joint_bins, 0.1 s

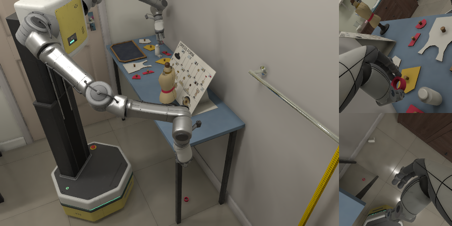R joints 54 29 -40 41 66 -82 62, 720 -285 930, -42 61 -67, 46 -49 -74, 59, tips 13 14 134, 26 88 136, 7 89 135, -11 43 71. L joints 2 81 -32 52 144 -72 -130, 324 744 931, 16 3 -99, -31 95 -2, 28, tips 15 -27 134, 26 -69 136, 7 -72 134, -11 -47 60. Torso joints 913. Base. Camera 920 -1170 1916, -21 74 -64, 97 26 -1

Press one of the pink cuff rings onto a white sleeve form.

128 128 128 128 128 128 128 144 128 128 128 128 128 128 128 128 128 128 128 128 133 122 129 112 121 114 116 32 128 128 128 128 128 128 128 128 128 128 128 128 128 128 128 128
